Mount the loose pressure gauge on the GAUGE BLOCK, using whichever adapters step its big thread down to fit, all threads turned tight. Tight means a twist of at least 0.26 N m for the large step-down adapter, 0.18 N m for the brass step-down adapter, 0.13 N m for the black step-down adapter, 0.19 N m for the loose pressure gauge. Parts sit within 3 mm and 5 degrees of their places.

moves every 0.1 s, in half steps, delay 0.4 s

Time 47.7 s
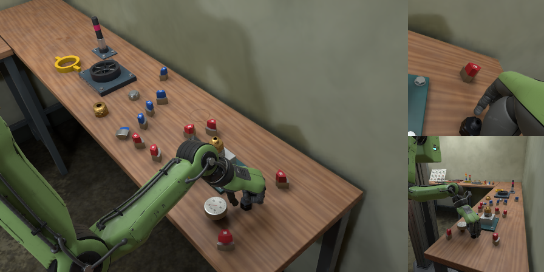C541 R507683390499600505599500516025t515519624i515574625m506543574r490540566e432636329

Rt500505500i500495500
hold
Rt500505500i500495500
Rt500504500i500495500
Rt500504500i500495500
Rt499500500i500499500
Rt500505499i500494499
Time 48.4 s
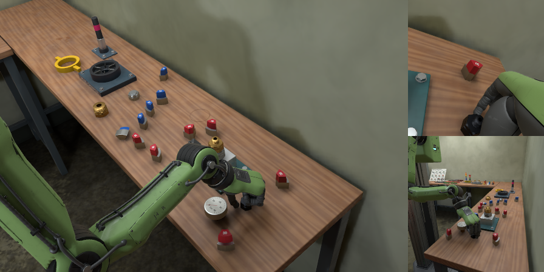C541 R507684390499600505599500516020t515523624i515571625m506543574r490540566e432636329

Rt501511497i501489497m500500497r500500497
Rt502515496i502486496
Rm500500497r500500497
R498490501t501514496i502486496m500500497r500500497
R499476503500504500500m500500497
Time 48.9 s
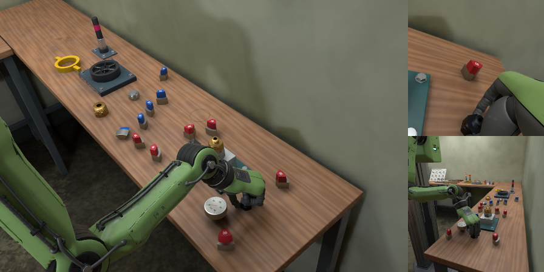C541 R507684390499600505599500516016t515525625i515568626m506543574r490540566e432636329

R501450502500508500500t502514497m500500497r500500497
R501422502500512500500m500500497r500501497
R497404508500510500500
R491402518500506500500m500500497r500501498
R485410532500498500500
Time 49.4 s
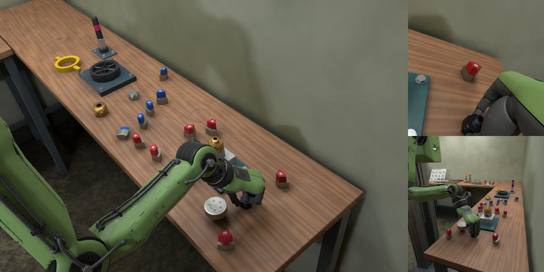C541 R507681390499600505599500514013t514527624i515566625m507544569r490540561e433636329

R477420549498488501500m500501498r500501498
R471438563498476501500
R469458569500470500500
R467478570500468500500
R467490570500466500500
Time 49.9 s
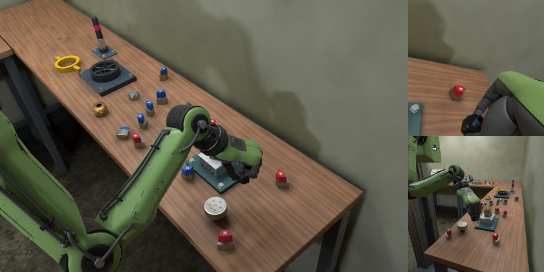C541 R505658394500600505600500510013t515527624i515566625m507544564r490542557e438635335

R466500572500466500500
R466506572500468500500
R471512563500472500500
R477516545500480500500
R486516525500490500500
